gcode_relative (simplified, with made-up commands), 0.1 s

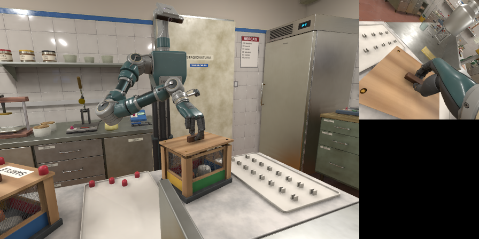R 516 -4 199, 8 2 -100, 96 27 8, 11, tips 15 32 124, 23 59 126, 6 59 126, -10 43 56, -22 42 51. Base. Camera 1166 -285 406, -93 31 -19, 32 95 -2

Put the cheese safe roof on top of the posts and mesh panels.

G91 G1 X0.0 Y0.0 Z0.0 A0.0 B0.0 C0.0 S0.0
